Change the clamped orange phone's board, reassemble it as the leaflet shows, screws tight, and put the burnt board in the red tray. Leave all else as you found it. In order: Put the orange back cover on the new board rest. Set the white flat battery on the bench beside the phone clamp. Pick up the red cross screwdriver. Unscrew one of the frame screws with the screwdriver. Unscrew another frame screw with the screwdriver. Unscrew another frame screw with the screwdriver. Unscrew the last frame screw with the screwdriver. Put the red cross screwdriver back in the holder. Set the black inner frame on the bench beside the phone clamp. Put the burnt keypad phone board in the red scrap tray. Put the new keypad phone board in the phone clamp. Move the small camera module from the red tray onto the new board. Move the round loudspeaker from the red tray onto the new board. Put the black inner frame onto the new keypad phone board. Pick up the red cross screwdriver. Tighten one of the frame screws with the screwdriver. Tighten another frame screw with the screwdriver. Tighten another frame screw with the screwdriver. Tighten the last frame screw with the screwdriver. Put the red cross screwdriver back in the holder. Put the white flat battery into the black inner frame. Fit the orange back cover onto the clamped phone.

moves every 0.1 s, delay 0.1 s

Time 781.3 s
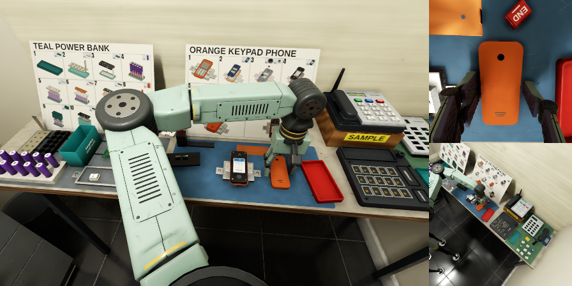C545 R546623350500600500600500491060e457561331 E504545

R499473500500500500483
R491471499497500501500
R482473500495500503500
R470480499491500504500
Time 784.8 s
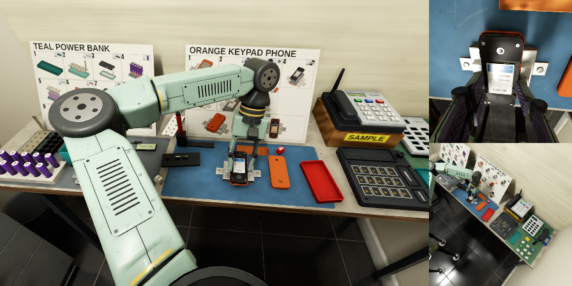C545 R516616350487595470599510491039e445556322 E504545

hold
hold
hold
hold
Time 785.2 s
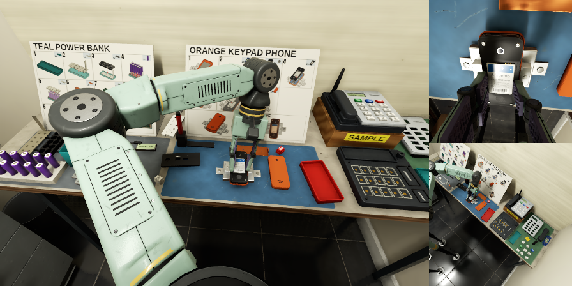C545 R516616350487595470599510491033e445556322 E504545

hold
R500499500
R500496500
R502490498
R505483494
R513483485
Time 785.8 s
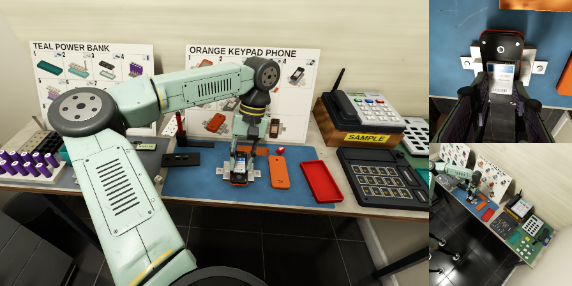C545 R517613349487595470599510491033e446555322 E504545

R521487474
R529495465
R532504462
R526514469
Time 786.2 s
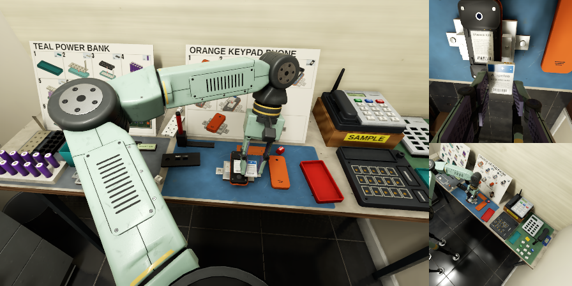C545 R524609339487595471599511491033e448552323 E504545

R518521479
R509526489
R503526496e502510504
R500521500e500507502
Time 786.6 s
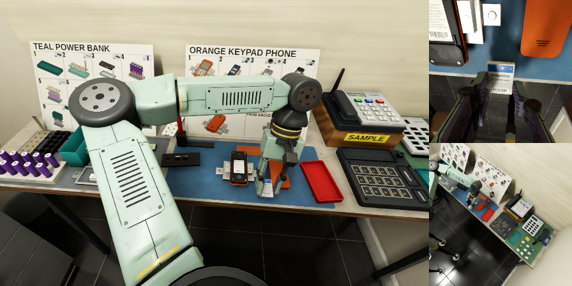C545 R532618330487595470599511491033e452556327 E504545

R500515500
R500509500
R500504500
hold
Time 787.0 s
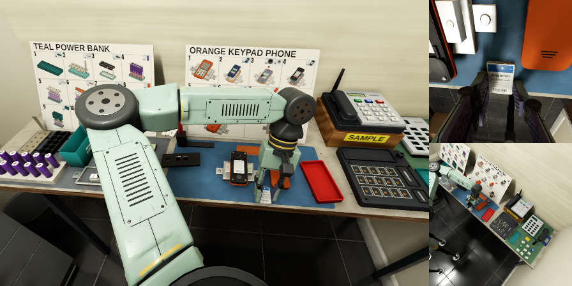C545 R532623330487595470599510491033e452558327 E504545

hold
R500501501500500500510
R500501501500500500509
hold
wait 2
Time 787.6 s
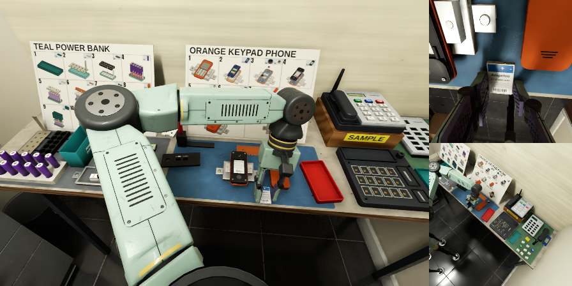C545 R532624330487595470599510490033e452558327 E504545

hold
R500501500
hold
hold
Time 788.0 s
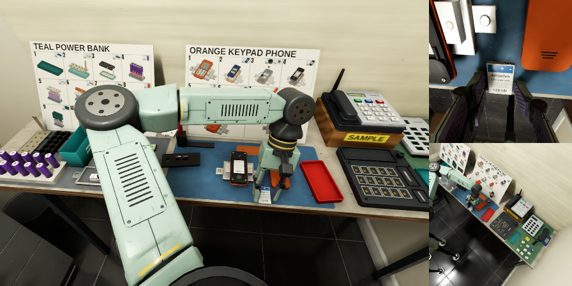C545 R532624330488595470599510491041e452558327 E504545

hold
R500496500
R498490501500500501494
R492481506501499500500
R485476513503497499500
R475474521505494498500
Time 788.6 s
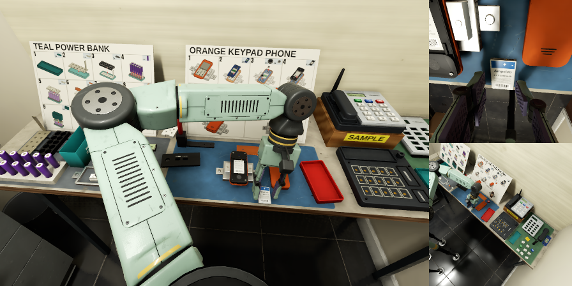C545 R531619331487595471599510491038e451556326 E504545

R467475527506492498500
R462476531507492498500
R460476532507492498500
R461476532507491499500
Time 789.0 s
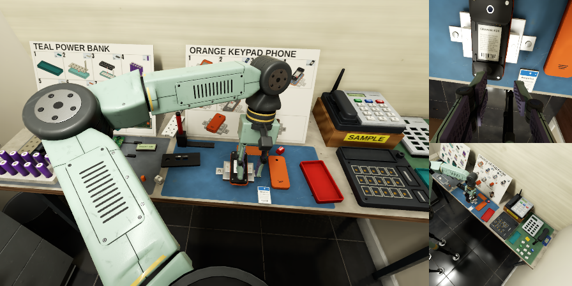C545 R516608343494598479600507503036e438551314 E504545

R460475533508491499500e483489476
R460476533508491499500e485490478
R460476532508491499500e488492481
R460476532508491500500e490493484
